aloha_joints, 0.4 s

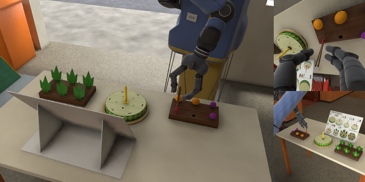R joints 126 -2 -116 110 -71 12 110, 670 117 942, 31 -21 -93, 9 98 -19, 35, tips 0 -30 177, 15 28 178, -15 28 178. Torso joints 565. Base. Camera 1451 359 1542, -69 -41 -60, -52 85 2
[2.206, -0.036, -2.024, 1.926, -1.237, 0.204, 1.914, 0.23, 0.000, -0.030, 0.177, 0.015, 0.028, 0.178, -0.015, 0.028, 0.178, 0.565, 0.000, 0.000, 0.000]

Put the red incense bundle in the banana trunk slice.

[2.161, -0.054, -2.049, 1.928, -1.232, 0.146, 1.938, 0.15, 0.000, -0.027, 0.177, 0.015, 0.026, 0.178, -0.015, 0.026, 0.178, 0.565, 0.000, 0.000, 0.000]
